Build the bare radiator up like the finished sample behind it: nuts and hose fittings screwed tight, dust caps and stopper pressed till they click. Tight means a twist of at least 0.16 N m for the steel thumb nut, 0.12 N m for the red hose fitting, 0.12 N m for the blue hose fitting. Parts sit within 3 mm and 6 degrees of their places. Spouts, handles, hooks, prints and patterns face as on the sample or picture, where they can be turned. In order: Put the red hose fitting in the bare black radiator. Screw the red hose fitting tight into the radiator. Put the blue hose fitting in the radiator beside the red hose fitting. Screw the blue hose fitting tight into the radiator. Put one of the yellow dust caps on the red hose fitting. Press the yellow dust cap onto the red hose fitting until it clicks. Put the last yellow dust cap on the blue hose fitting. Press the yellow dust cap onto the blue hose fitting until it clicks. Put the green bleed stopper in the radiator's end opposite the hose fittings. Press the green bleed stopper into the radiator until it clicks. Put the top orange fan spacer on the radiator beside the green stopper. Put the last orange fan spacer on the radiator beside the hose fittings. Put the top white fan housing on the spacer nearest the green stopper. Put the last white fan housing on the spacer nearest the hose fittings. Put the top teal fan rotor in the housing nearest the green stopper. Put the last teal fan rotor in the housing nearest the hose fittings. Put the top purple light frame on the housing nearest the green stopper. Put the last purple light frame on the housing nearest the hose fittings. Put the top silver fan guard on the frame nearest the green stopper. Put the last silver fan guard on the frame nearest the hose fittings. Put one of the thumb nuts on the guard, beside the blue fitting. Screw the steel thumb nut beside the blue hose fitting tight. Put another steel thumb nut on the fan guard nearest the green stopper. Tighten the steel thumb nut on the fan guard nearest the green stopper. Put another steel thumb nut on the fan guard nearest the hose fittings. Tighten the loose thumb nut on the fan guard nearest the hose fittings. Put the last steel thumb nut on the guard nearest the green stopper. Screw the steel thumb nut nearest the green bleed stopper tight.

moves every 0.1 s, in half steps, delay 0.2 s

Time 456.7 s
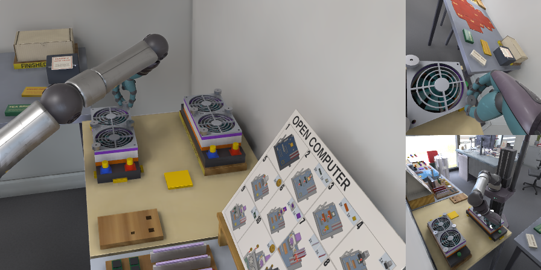C533 R445686587500600500414500550018t515529625i524561626m507562626r490540566l478539559e420643505

R500498497500502500500t503531488i498487495m499487494l501501497
R499496498500520500500i497486495m499486494r500500497
R499496498500544500500r500500497l500500498
R498496497500578500500r500500497l500500498
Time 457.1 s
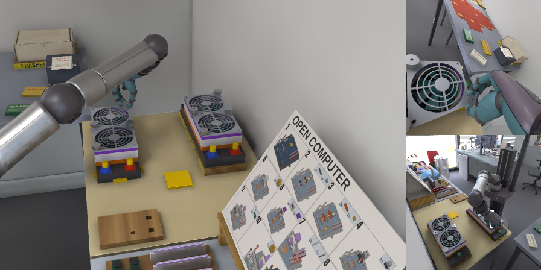C533 R445686587500600500414500551015t515530624i524560625m506562625r490540564l479540557e420643505

R498498497500604500500r500500497l500500498
R499498498502622499500
R499498498502630499500r500501497l500501498
R500498497502632499500
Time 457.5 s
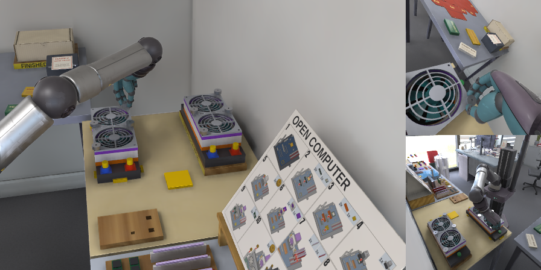C533 R445686587500600499436501577014t513531624i523560625m505560625r490540560l479540554e419631493

R500498497502632499500
R502498496502630499500t510529488i498488495r499501498l500501498
R502498496502626499500
R502498496502622499500
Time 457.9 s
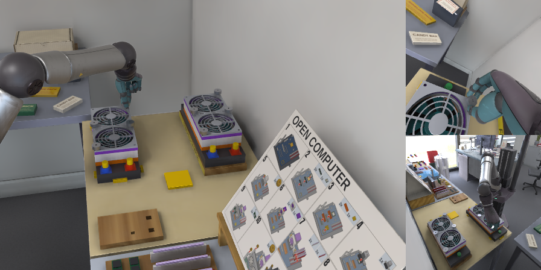C533 R444686587499600498504502600014t509531623i523558625m505561625r490541558l478541552e404613486

R502496496502622499500t513527489m501485493r500502499
R502496496500624497500
R502496496500628497500
R502496496499622496500t514527489i496487495m499483492
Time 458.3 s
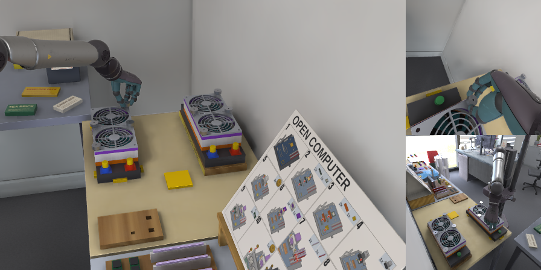C533 R444686587498600499567502574013t508533623i524558625m505563625r490542556l478542551e383606494

R501496494499606496500
R501496494498578497500t516527489m498482492
R499496493499548498500
R499496493
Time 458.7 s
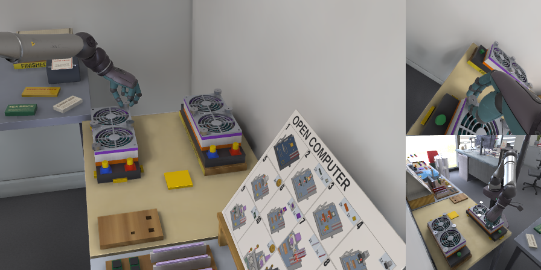C533 R445686587499600501599501517013t508532623i525558625m507563625r490543555l478542551e370611508

Rt517527489
R499496493
hold
R499496493497508500500
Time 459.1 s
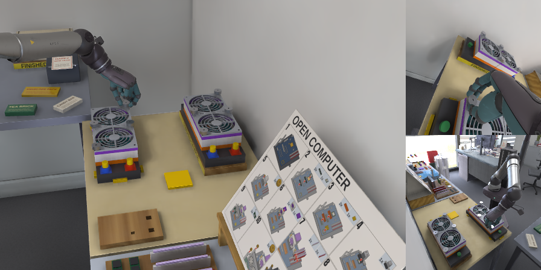C533 R445686587500600501600500497014t510532623i525559625m506563625r490543555l478542551e368614513

R501496494498544501500
R501498494498578501500t515528488i496485494m499482491
R499498493498576501500
hold
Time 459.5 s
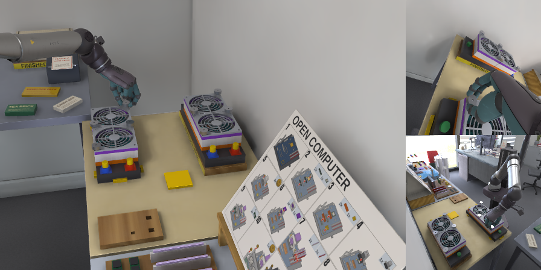C533 R445686587500600501600500492014t512532623i525559625m506563626r490543555l478542551e368615514

Ri497486494m500480490
R491496489498508501500t492516494i498490496m500484494
Rt491509497i499489496
Rt490509497
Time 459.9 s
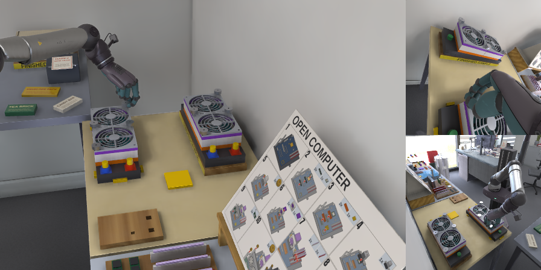C533 R447686587501600501592499460000t529550617i522554624m506556623r490543555l478542551e369623521

Rt490507497
R487502500500522503500t489502500i498491497m500492497
R488502501500560503500t488499502i498492498m500493498
R488504501500578503500t488495503i499494498m500495498
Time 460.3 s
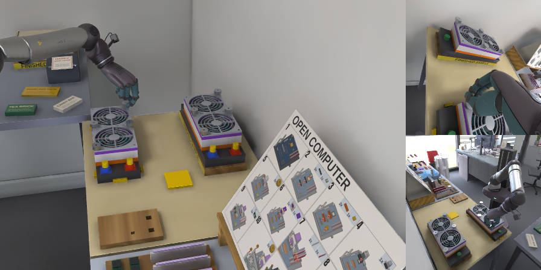C533 R447686586501600501591499459000t529551618i524555624m505555624r490543555l478542551e369623521

R487504500498560504500t488493503i500495498m500495498
R486506498498532504500t488492503i500496499m500495498
Rt488491504i500497499m500495498r500500501l500500501
R487506500r500499502
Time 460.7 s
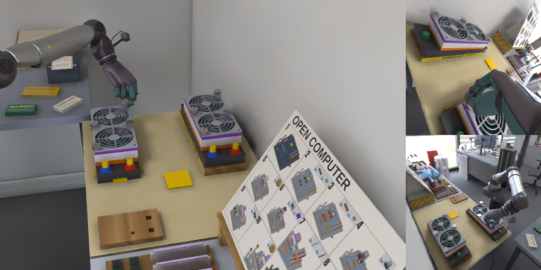C533 R446685587502600501573499431000t528549619i523556625m506559626r490543555l478542551e375633528

Rl501499502
hold
Rt489490504r500500501
Rt488487504i500501499m500498498r500500502l501500502
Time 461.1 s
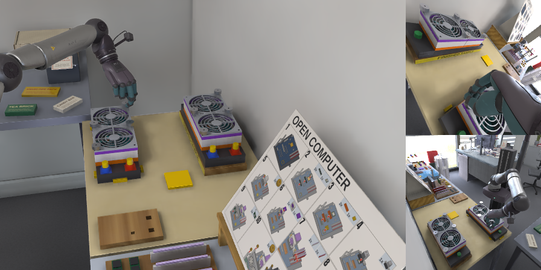C533 R446685586502600500569499427000t528548619i524556625m507559626r490543557l478542552e376635529

R488506501501494504500t490479505i500509500m500506499l500500503
R488504501501478504500t489474505i501515500m500512499r500498506l500499503
R487504500498458504500t488472506i501514501m500512500r500499504l501497504
R489506499498426504500t487472504i500508500r500500504l501498503
R493508498498398501500t486479501i499503500r500500502l500499502
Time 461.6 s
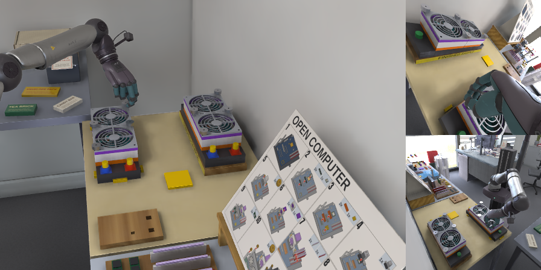C533 R447685586502600501569499428000t528546619i524561625m507562625r490542560l479541555e376634529

R498500497500378500500t495495500r500500502l500500501
R496500498500370500500t500503500
R496500498500368500500t503507500r500499501l500501501
R497498500500368500500
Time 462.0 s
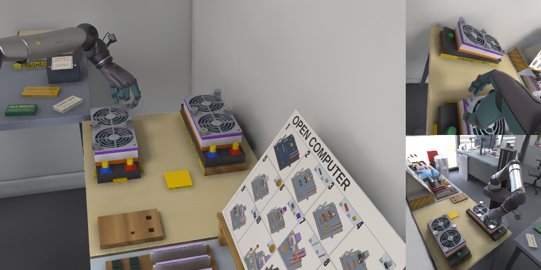C533 R445686587500600500593500462042t513515624i524572625m507573625r490541564l479538558e368620519

R497496500502370499500
R497496500502374499500
R499494498503404498500
R500492500503442498500
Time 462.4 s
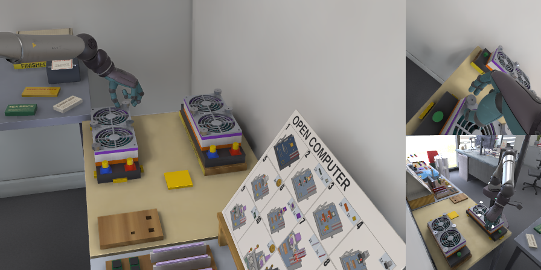C533 R445687587499600499591502542037t514521624i524572625m507573625r490540566l479539559e373608503

hold
hold
hold
R500498497
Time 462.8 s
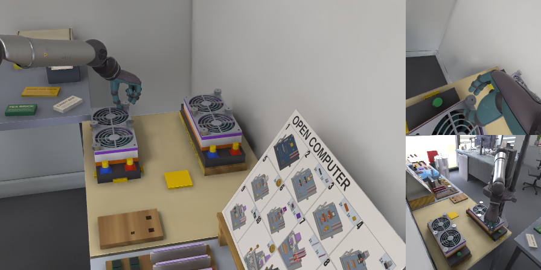C533 R445686587500600500566500575036t514521624i524572625m507573625r490540566l479539559e382606494

Rt501507500i500492500m500491500
Rt501511500i500488500m500488500
Rt500511500i500487500m500487500
Rt500510500i500494500m500494500
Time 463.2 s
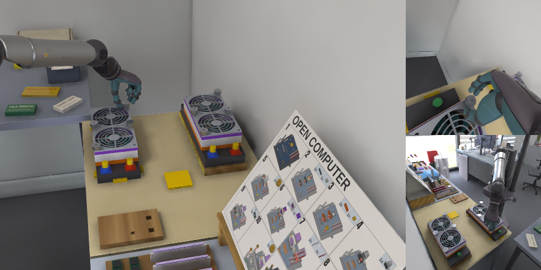C533 R445686587500600500565500576029t515524624i524568626m507568626r490540566l479539559e383606494

Rt500501499i500498499m499498498
Rt501513495i499494497m499493496r500501498l500500499
Rt503524490i498488495m499487493r500500497l501500497
Rt503530488i497485494m499485493
R499496498500510500500r500500497l501501497
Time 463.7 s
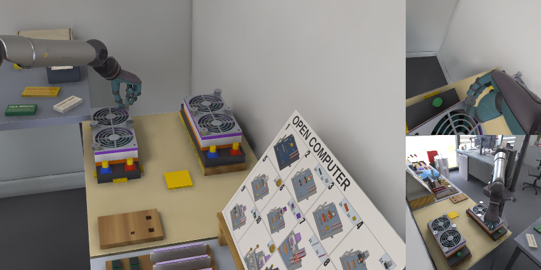C533 R445686587500600500565500576018t515529624i524561625m506562625r490540565l478539559e383606494

R499498498500544500500i497485495r500500497l501500498
R500498497500578500500m500486494l500500498
R500496497500608500500r500500497l500500498
R500496497500614497500
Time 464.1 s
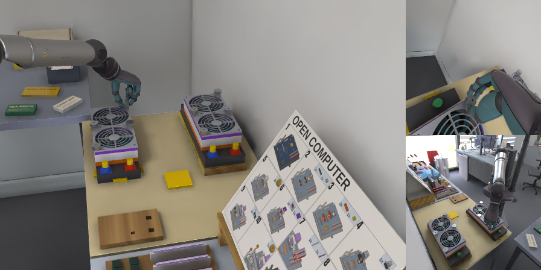C533 R445686587499600500570501572015t514531624i524560625m505561625r490540561l479540556e381606495

R501496494500588497500t511528489i497487495m499484493r500501497l500501498
R499496496500552497500
Rt516528489m499483492l500501498
Rt517528489m500485493r499501499
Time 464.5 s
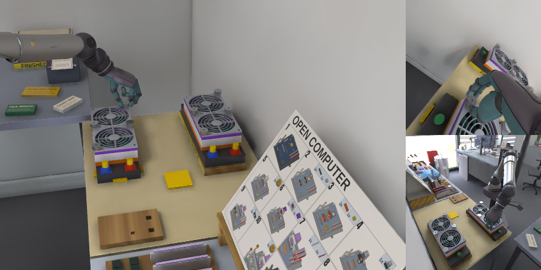C533 R445686587500600500597500523013t506532623i525558625m507562626r491540559l479540553e370611507

Rt517528488i496486494l500501499
R497496500
R497496500500522500500t517529488i495485493r500501499
R498496501500564500500
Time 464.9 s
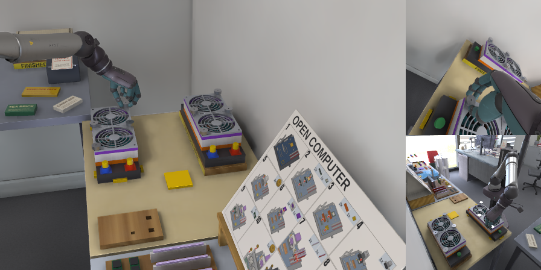C533 R445686586500600500599500513013t508532623i525559625m507560625r490541557l478541552e368612509

R498496501500578500500t518528488i495484493r500501499
R496496501500562500500
Rt518527488i497482492m499495497
Rt508527490i498482494m499496499
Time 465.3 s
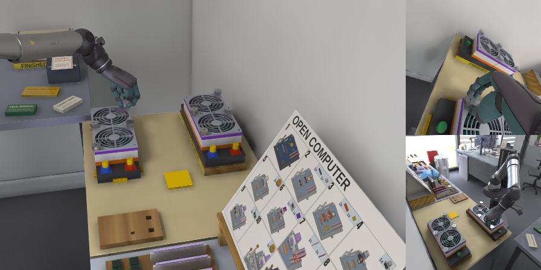C533 R445686586500600500599500489009t510534623i523561625m507554623r490542556l478542551e367616515

hold
hold
Rt511519492i496482494
Rt510506498i497492497m501506502r500500502l500499501
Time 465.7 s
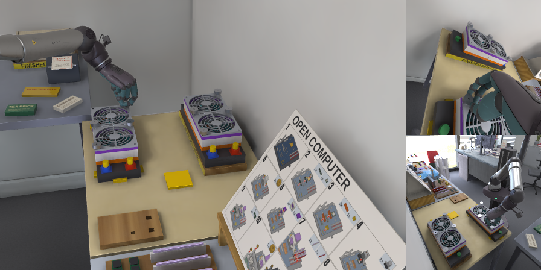C533 R445686586500600500597500475000t507541621i525561626m505548620r490543556l478542551e367619518

Rt508481504i501512500m501520504r500498506l501497503
Rt505465504i500521500m501539505l501498507
Rt506462503i500525500m500533503r500498507
R500500500t506474500i499519499m500521500l500500504
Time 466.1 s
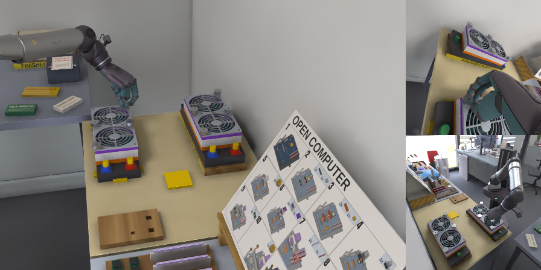C533 R445686586500600500597500475015t508534622i525566626m506561624r490541560l479540553e367619518

R500498497t504490499i499509499r500500502
Rt502499500r500500502l500500501
R499496498l500500501
R499484498
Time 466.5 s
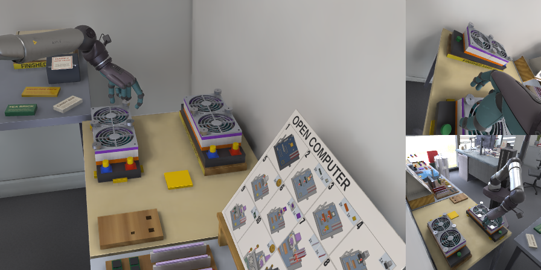C533 R445686587500600500597500476071t515503624i524589626m506589625r490540565l479539559e368619518

R498468497
R493444488502494499500
R486424478502486499500
R472422458500474500500
R461432444500464500500
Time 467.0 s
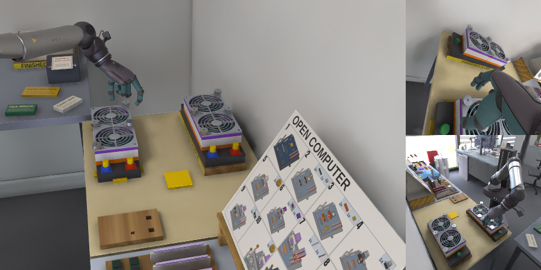C533 R445682587500600500597500476070t515504624i524589625m506589625r490540566l478539559e367618517

R458448436500458500500
R459456438500460500500
R466466450500466500500
R476476463500476500500
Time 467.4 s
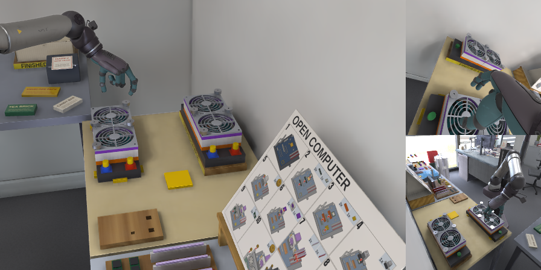C533 R440671579500600500600500493070t515504624i524589625m506589625r490540566l478539559e363608504

R486486478
hold
hold
hold
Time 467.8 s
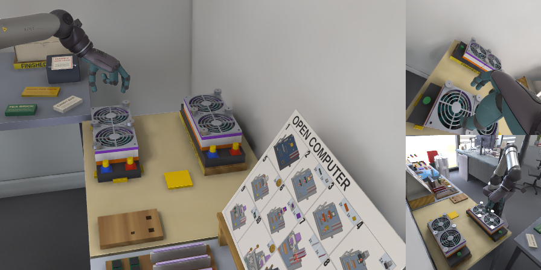C533 R435666573500600501600500509070t515504624i524589625m506589625r490540566l478539559e361601493

hold
hold
hold
hold
